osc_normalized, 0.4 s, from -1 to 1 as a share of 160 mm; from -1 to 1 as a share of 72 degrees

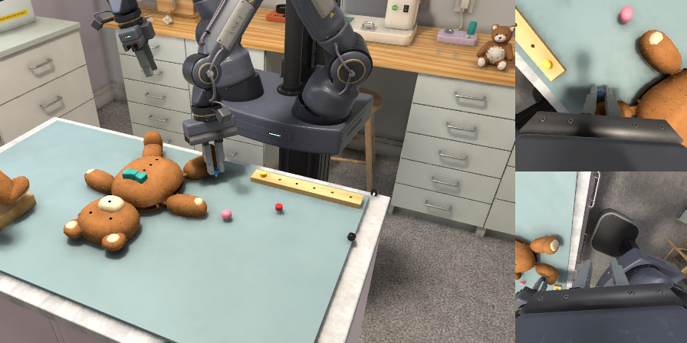R 303 -255 184, -13 22 -97, -87 -50 0, 33. L 439 49 51, 11 18 -98, 84 -54 0, 14. Base. Camera 1127 583 625, -71 -43 -56, -52 85 0

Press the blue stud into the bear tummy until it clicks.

[0.000, 0.000, 0.000, 0.000, 0.000, 0.000, 0.40, 0.205, -0.294, 0.318, -0.004, 0.000, -0.183, 1.00, 0.000, 0.000, 0.000]
